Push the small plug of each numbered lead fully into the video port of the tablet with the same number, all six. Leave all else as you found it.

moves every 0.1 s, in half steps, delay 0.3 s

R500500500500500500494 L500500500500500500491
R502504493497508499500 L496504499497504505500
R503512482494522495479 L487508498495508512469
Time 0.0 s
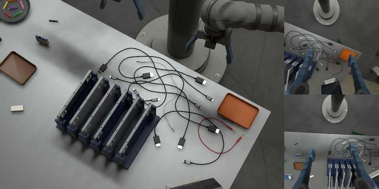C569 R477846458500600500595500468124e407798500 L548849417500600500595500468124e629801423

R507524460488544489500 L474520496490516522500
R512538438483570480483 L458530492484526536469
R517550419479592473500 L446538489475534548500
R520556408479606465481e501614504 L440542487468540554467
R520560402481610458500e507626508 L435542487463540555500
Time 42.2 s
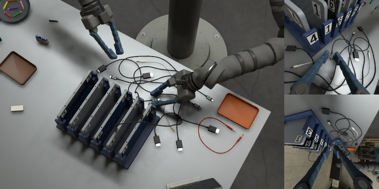C569 R472866425541564435566529570015e394794526 L503896396429570493491500600020e622861439

hold
hold
hold
L500494500
L498484501499502498500
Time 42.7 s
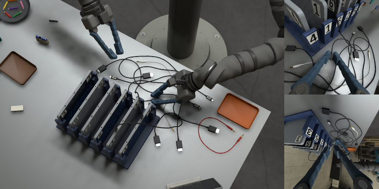C569 R472866425541564435566529570015e395794526 L503897396429570493491500600009e622861439

L497460503497506497500
L492438507492512494500
L484420517484524488500
R501500497 L473410527476538482500
R508502491 L460412540468556477500
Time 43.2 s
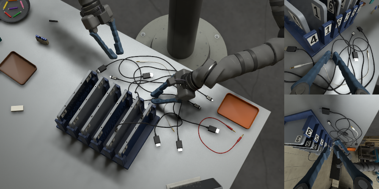C569 R472866425541564435566529570015e394794526 L503894396430571494492501600009e622860438

R517506482 L450418549462572472500e425410433
R533512471 L448426554460582473500
R543518462 L449432553463582474500
R543516462 L459446544470570478500
R534514468 L468460533480552483500
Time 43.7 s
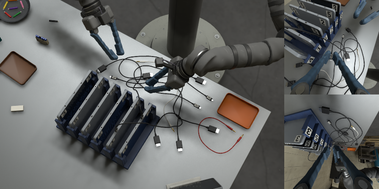C569 R473866424541564435566529570015e395794525 L497878402438578499521518596009e615846427

R521506481500502500500 L481478519489532491500
L490488509
hold
hold
hold
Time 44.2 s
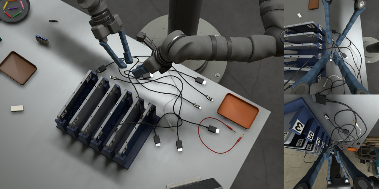C569 R480869417541564435566529570015e398798514 L489867410452587508564529571009e600831419

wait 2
R518496497497498499500 L518494497494496494500
R537492493496496495500 L536488493488494487500
R557488489493496492500 L556480491481492481500
R567484486490496488500 L566478490478490475500
R565484486488496489500 L566478490478490475500
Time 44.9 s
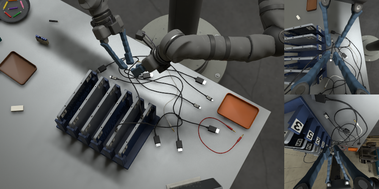C569 R481869416541564435566529569015e399798514 L489867410453588508566529570009e600830419

R559484486489496491500 L558480491480490477500
R541490491 L540486494486494483500
R522494495496498495500
hold
hold
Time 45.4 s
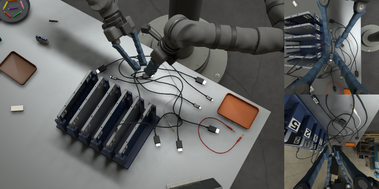C569 R493866414546557432566529570015e401805508 L501863409466594492565530570009e605819417

R500500500500500500500
hold
hold
hold
hold
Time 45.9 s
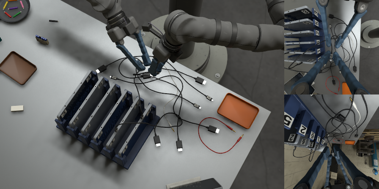C569 R496866413548555432566529570015e401807507 L503862408470595489566529569009e605816417

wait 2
R505502494497498497500
R509504487494496494500
R516508478488494489500
R523510474485492486500
R523510474483492486500
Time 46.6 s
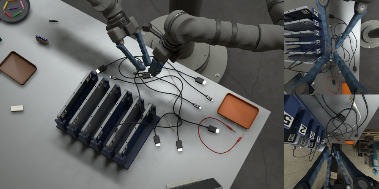C569 R496866413549555432566529570015e402807507 L503862408470595489566529569009e605816417

R519508480486494490500
R510504486
R505502494495498497485
hold
hold
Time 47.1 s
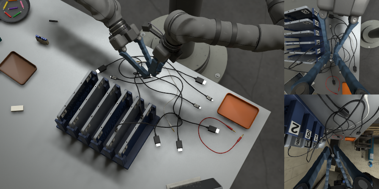C569 R501867408556544430564530570015e402818507 L503862408470595489566529569009e605816417

hold
hold
hold
L500500500500500500511
hold
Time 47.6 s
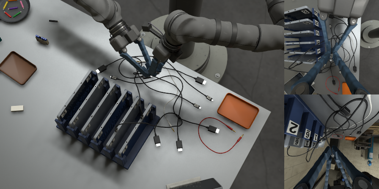C569 R501868408557543429564531570003e403820507 L503862408470595489566529569009e605816417

hold
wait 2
L504494499
R500498500501500497500 L510486497
R499494498511506488500 L525474494
R497490497523512474500 L541466491
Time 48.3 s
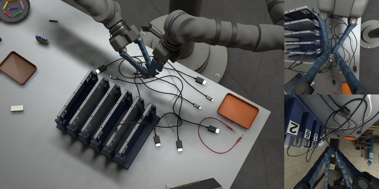C569 R501868408557543430564531570003e403820507 L503862408470595489566529569020e605816417

R496482495543524451500 L565466488e560488511
R494474494560534431500 L588470485e581492517
R491468492577544416500 L604478485
R491464490587548408500 L608482483
R491462490593550407500 L592488486
